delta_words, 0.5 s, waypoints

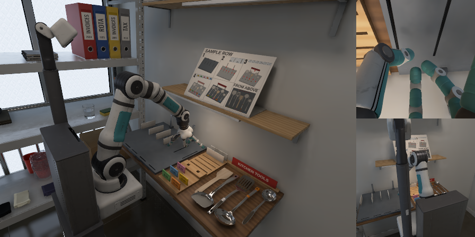R 97 672 1109, 20 94 27, 19 -31 93, 18, tips 0 -17 146, 113 -37 129, 10 14 147, -10 13 147, -113 -37 129. Base. Camera 748, 2 41 91, 100 -6 0

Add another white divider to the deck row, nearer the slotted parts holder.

R right 149 down 4 near 25 tipaway 13 cw 32 tipright 5 open 1t500500500i500500500m501499499r500500499l500500500 B500500500
